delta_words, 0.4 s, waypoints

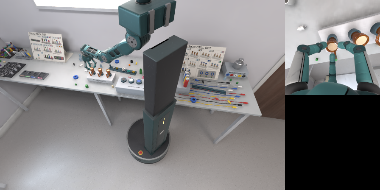R -524 853 1028, 0 100 -1, 57 0 -82, 35, tips 0 -26 152, 22 12 153, -23 13 152. Base. Camera 986, -3 79 62, 100 3 0

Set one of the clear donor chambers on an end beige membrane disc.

R right 5 up 11 away 3 tipaway 0 open 4t500498500i502502500m499501500 B500500500
